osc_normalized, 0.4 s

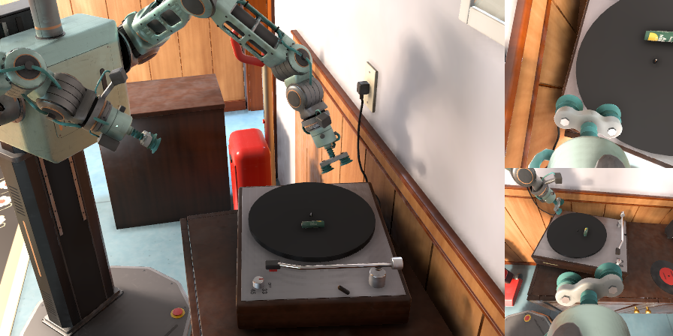R 483 -121 344, 59 54 -60, 78 -56 27, 40. L 684 258 157, 54 -10 -84, -73 -55 -41, 40. Camera 1204 -781 864, -51 69 -52, 82 58 -4

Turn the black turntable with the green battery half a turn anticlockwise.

[0.000, 0.000, 0.000, 0.000, 0.000, 0.000, -1.00, 0.144, -0.075, -0.229, 0.197, 0.065, -0.131, -1.00]
